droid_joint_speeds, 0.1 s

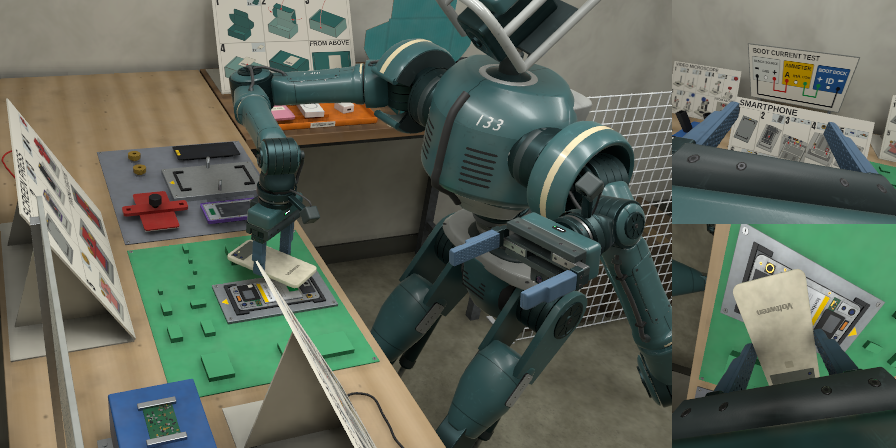R joints 77 41 -84 114 -100 92 -42, 401 -137 57, -1 0 -100, 91 42 -1, 74. L joints 6 50 37 140 -129 70 13, 432 383 356, 99 -3 -11, -4 -99 -13, 110. Torso joints 341. Base. Camera 1058 868 862, -53 -67 -51, -82 57 10

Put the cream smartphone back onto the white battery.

[0.03, -0.24, -0.09, -0.19, -0.03, -0.05, -1.36, 0.40, 0.00, 0.00, 0.00, 0.00, 0.00, 0.00, 0.00, 0.00, 0.000, 0.000, 0.000, 0.00]
